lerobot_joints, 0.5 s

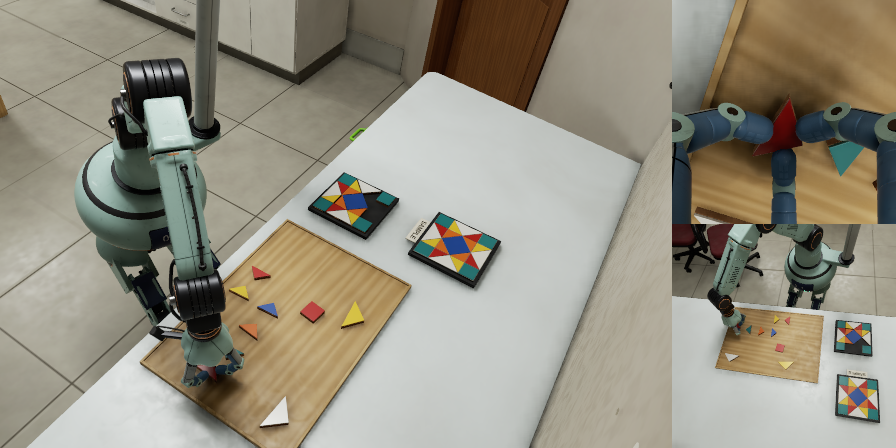R joints 22 32 93 5 46 -126, 472 -200 25, -1 0 -100, -18 98 0, 19, tips 0 -17 132, 15 9 132, -15 8 132. Torso joints 175. Base. Camera 987 -475 1036, -45 53 -72, 70 71 8
{"j1.pos": 21.9, "j2.pos": 31.8, "j3.pos": 93.0, "j4.pos": 5.4, "j5.pos": 45.6, "j6.pos": -125.8, "grip.pos": 13, "thumb_x.pos": 0.0, "thumb_y.pos": -17.1, "thumb_z.pos": 131.8, "index_x.pos": 15.4, "index_y.pos": 8.9, "index_z.pos": 132.1, "middle_x.pos": -14.8, "middle_y.pos": 8.4, "middle_z.pos": 132.1, "t1.pos": 175.0, "forward.pos": 0.0, "left.pos": 0.0, "turn_left.pos": 0.0}

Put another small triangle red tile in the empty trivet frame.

{"j1.pos": 13.5, "j2.pos": 24.3, "j3.pos": 102.6, "j4.pos": 3.6, "j5.pos": 42.7, "j6.pos": -94.5, "grip.pos": 3, "thumb_x.pos": 0.0, "thumb_y.pos": -11.4, "thumb_z.pos": 128.1, "index_x.pos": 6.8, "index_y.pos": 4.0, "index_z.pos": 126.0, "middle_x.pos": -7.0, "middle_y.pos": 3.7, "middle_z.pos": 126.2, "t1.pos": 175.1, "forward.pos": 0.1, "left.pos": 0.1, "turn_left.pos": 0.0}
